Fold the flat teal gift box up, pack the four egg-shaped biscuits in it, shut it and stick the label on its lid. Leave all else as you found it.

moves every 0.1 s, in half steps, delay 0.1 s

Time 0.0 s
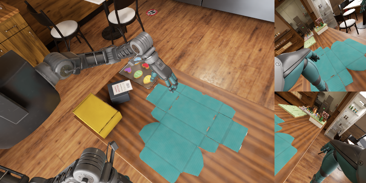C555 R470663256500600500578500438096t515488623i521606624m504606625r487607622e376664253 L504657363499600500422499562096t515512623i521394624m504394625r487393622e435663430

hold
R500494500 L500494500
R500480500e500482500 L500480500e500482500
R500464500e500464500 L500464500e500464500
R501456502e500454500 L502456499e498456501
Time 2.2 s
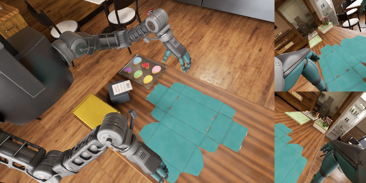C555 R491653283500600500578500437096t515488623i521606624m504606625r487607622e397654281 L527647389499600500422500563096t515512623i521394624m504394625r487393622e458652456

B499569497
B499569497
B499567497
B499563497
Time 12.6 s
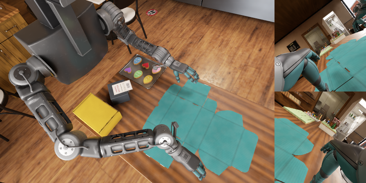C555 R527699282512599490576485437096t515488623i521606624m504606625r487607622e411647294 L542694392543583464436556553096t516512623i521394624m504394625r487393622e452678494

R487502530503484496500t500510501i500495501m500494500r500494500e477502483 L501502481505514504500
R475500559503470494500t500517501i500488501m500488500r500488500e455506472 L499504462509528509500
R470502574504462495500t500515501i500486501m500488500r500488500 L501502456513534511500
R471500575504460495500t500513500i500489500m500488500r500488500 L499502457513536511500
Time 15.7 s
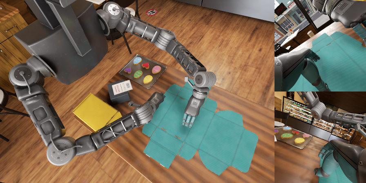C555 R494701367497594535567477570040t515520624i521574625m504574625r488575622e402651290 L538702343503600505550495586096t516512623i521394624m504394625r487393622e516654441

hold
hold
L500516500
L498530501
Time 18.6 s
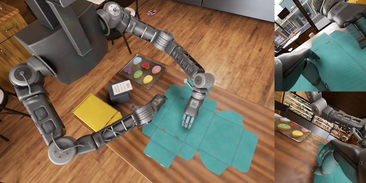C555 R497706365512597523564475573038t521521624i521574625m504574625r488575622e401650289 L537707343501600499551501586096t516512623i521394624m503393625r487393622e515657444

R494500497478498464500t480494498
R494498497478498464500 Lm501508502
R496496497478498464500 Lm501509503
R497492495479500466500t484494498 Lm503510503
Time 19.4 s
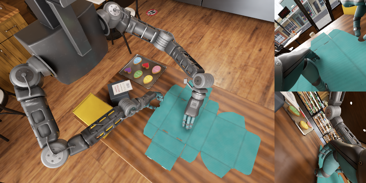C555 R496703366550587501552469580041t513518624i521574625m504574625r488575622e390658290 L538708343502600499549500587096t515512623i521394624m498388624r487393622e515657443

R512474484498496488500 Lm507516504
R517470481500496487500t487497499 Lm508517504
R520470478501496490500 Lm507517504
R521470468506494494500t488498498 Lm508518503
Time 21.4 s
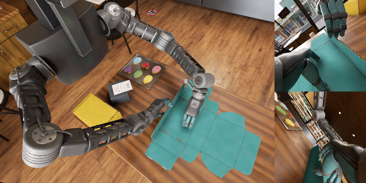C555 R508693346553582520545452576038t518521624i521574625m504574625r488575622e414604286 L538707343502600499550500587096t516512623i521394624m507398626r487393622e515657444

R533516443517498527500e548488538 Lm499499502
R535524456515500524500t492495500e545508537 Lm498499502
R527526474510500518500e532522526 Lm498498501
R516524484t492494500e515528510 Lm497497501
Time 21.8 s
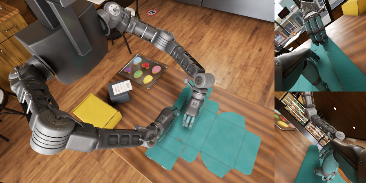C555 R514696336538587531553452570036t518523624i521574625m504574625r488575622e422603293 L538707343502600499550500587096t515512623i521394624m506398626r487393622e515657444

R512526489t489492500e505532502 Lm497496501
R511528492t486490501e505534502 Lm497494501
R511526494t484487501e505532502 Lm497493501
R508520498t483485501e502528499 Lm498493501
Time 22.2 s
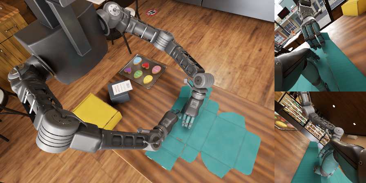C555 R515697334536588532554453570032t521527622i521574625m504574625r488575622e422606293 L538707343501600499550500586096t515512623i521394624m504397625r487393622e515658444

R498508505498500496500t481483501e486520487 Lm499493501
R484494513497500495500t480482501e469514473 Lm499492501
R475486521493500488500t481482500e455516463 Lm499492501
R471486525488500482500t486485499
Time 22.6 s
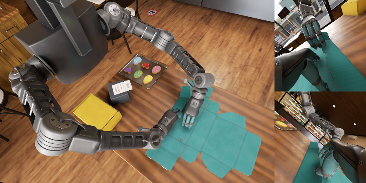C555 R514696337538588530553453570040t511519624i521574625m504574625r488575622e417608288 L538707344502600499550500586096t515512623i521394624m504394625r487393622e515658444

R468488529486500478500t493490499
R468488533486500478500t499494500 Lm499494501
R468498542483500482500t502499501
R469510551482502487500t505502501
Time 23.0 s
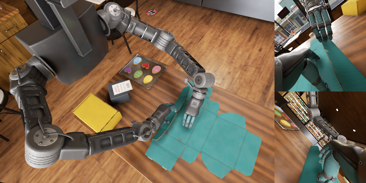C555 R509693343550584521547453575051t503508624i521574625m504574625r488575622e406615281 L538707343502600499550500586096t515512623i521394624m504394625r487393622e515658444

R468518558481502490500t507505501 Lm499493501
R468520558481502490500t508506501
R476512540487502493500t507507500
R487506514t505506500
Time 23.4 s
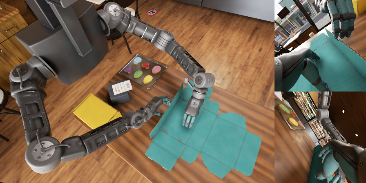C555 R504696355557582508545461580046t511514625i521574625m504574625r488575622e399632281 L538707344502600499550500586096t515512623i521394624m504394626r487393622e515658444

Rt503505499
R495502498500500500500
Lm498493500
L489532504
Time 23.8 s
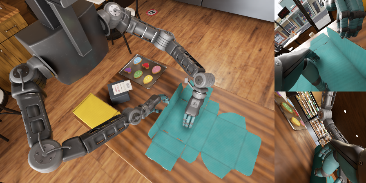C555 R504696356558581507545461581040t515520624i521574625m504574625r488575622e399633281 L538707343502600499550500586096t515512623i521394624m504394626r487393622e515658444

hold
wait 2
R492502498
R489502497
hold
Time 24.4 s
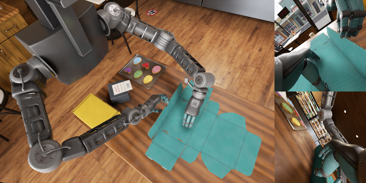C555 R503696356558581507545461581039t515520624i521574625m504574625r488575622e398633280 L538707344502600499550500586096t515512623i521394624m504393625r487393622e515658444

hold
hold
R479484478512498505500
R463468454526496511500
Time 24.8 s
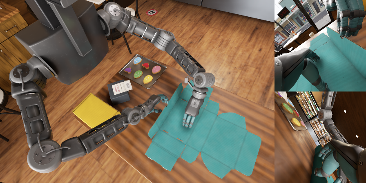C555 R502695355557582510545459580039t515520624i521574625m504574625r488575622e397630279 L538707344502600499550500586096t515512623i521394624m504392625r487393622e515658444

R455470434533496514500
R451484431533494514500 Lm498495500
R449500432534494513500
R452514433534494511500
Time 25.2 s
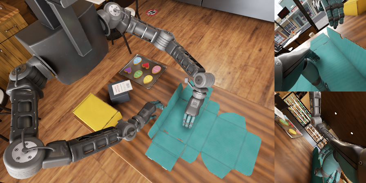C555 R492691342549581532546445570039t515520624i521574625m504574625r488575622e394612276 L538707344502600499550500586096t515512623i521394624m504393625r487393622e515658444

R454532436532494512500e478516494 Le498500488
R463538441529494511500e477542495
R490518440518496508500e490534499 Lm498494501
R524490439e501516502
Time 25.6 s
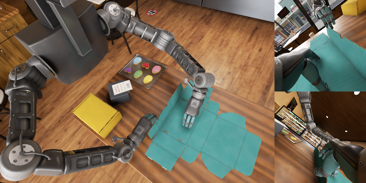C555 R486696330541577549548436560039t515520624i521574625m504574625r488575622e390617275 L538707344502600499550500586096t515512623i521394624m503394625r487393622e515657444

R550480445501500502500e517512507
R556488456e539512513 Lm499494501
R557494475e551508518
R555498488
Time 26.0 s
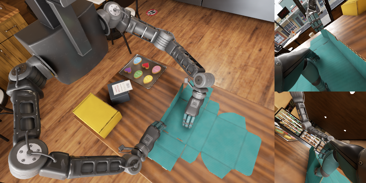C555 R497693321540577550549436559040t517519624i521574625m504574625r488575622e397619277 L538707344502600499550500586096t515512623i521394624m504394625r487393622e515657444

R552504503496502502500
R548510517495502503500t498500501
R540514531492500507500t497500501
R531514540490500508500
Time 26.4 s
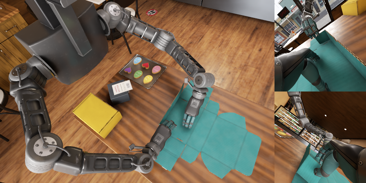C555 R508695323539579547550439561041t515518625i521574625m504574625r488575622e406621282 L538707344502600499550500586096t515512623i521394624m504394625r487393622e515658444

R519512547490500508500
R509510550492500507500t499502499
R498510551494500506500t500502499 Lm498493501
R492510548493500504500t501502499
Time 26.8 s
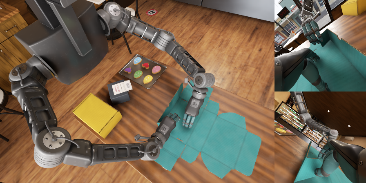C555 R512697333535584543553445565040t513519624i521574625m504574625r488575622e411619285 L538707344502600499550500586096t515512623i521394624m504394625r487393622e515658444

R483512544
R480510538t502501500
R482508526501500502500
R489504506
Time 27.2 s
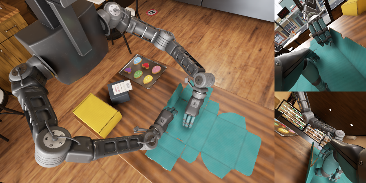C555 R509698341534585541554447566039t514520624i521574625m504574625r488575622e411619285 L538707344502600499550500586096t515512623i521394624m504394625r487393622e515658444

R504498470502500499500t502500500
R514490438504500498500e504494503
R505488422506500494500e494500497
R488488420510500492500e480510488
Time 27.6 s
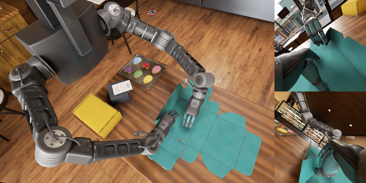C555 R512696331536583543552444564039t516520624i521574625m504574625r488575622e411619284 L538707344502600499550500586096t515512623i521394624m504393625r487393622e515657444

R463488432513500491500t499499500e458512477
R451482445511502492500e449500473
R478478444500514500500
R518478438488524511500
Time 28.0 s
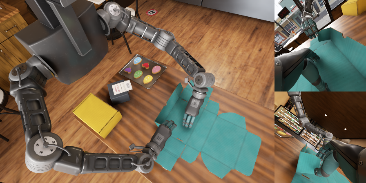C555 R506693319541579546552438559040t515520624i521574625m504574625r488575622e402619280 L538707344502600499550500586096t515512623i521394624m504394626r487393622e515657444

R543484433485528518500
R547494428484530520500
R545504428484532520500
R545510428484532520500e532484517
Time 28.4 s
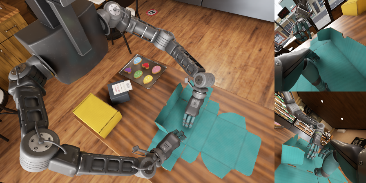C555 R516691303538588528572453552040t515520624i521574625m504574625r488575622e407612282 L538707344502600499550500586096t515512623i521394624m504393626r487393622e515657444

R544520430486530521500e537498521
R543530433489530522500e546510530 Le499502489
R537546443489530522500e549518535 Lm498493500
R528556455489528522500e545524537
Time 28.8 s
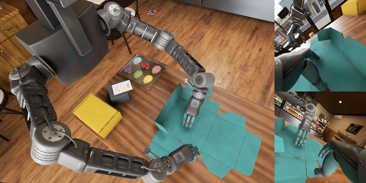C555 R525697289528595513587469538040t515520624i521574625m504574625r488575622e416613288 L538707344502600499550500586096t515512623i521394624m504394626r487393622e515658444

R513540474493518513500
R501516490497508504500 Lm498494500
R495504496498502501500
Lm499500501
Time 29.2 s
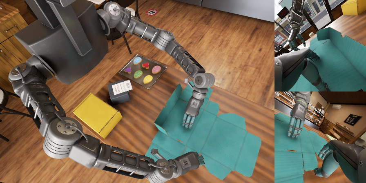C555 R528702285523597508592475531040t515520624i521574625m504574625r488575622e420616291 L538707343502600499550500586096t515512623i521394624m503388624r487393622e515657444

Lm500502502
Lm500503502
Lm500505502
R495502503 Lm500506503
Lm501507503
R496502502 Lm501508503
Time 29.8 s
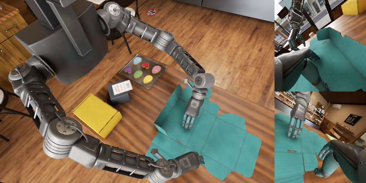C555 R528702285523597508592476531040t515520624i521574625m504574625r488575622e420616291 L538707343502600499550500586096t515512623i521394624m503388624r487393622e515657444

Lm501509503
Lm501510504
Lm501510504
R498510501 Lm501511504
